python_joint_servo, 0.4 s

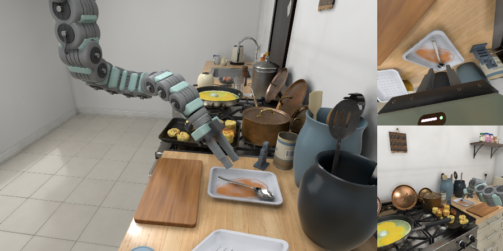R joints 6 -1 -29 33 -50 -21 -18, 613 -104 89, 65 -32 -69, 45 89 0, 37. Torso joints 467. Base. Camera 567 -728 503, -13 89 -43, 99 14 0
arm.servo_j([0.100, -0.025, -0.514, 0.580, -0.869, -0.365, -0.312])
arm.gripper.move(0.037)
torso.move(0.467)
base.move(0.000, 0.000, 0.000)

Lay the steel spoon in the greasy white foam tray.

arm.servo_j([-0.083, -0.004, -0.506, 0.637, -0.962, -0.418, -0.326])
arm.gripper.move(0.095)
